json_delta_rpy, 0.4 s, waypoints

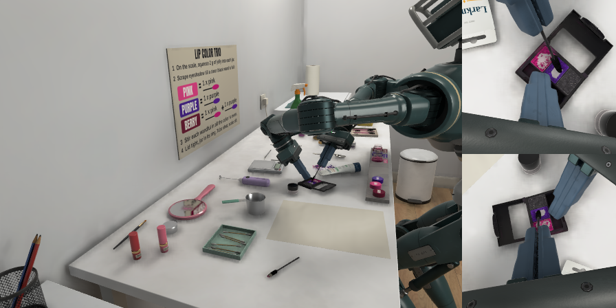R 301 290 66, 5 65 -76, 100 -9 -1, 2. L 335 333 24, -51 -27 -82, -47 88 0, 0. Base. Camera -275 1166 458, 73 -60 -32, -65 -76 -5

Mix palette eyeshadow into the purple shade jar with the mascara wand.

{"right": {"position": {"x": -6.9, "y": -5.1, "z": -2.3}, "rotation": {"roll": -0.1, "pitch": 0.1, "yaw": 0.0}, "grip": 0.00}, "left": {"position": {"x": -0.1, "y": 0.0, "z": -6.0}, "rotation": {"roll": 0.1, "pitch": -0.3, "yaw": 0.1}}, "base": {"forward": -0.1, "left": -0.1, "turn_left": 0.0}}
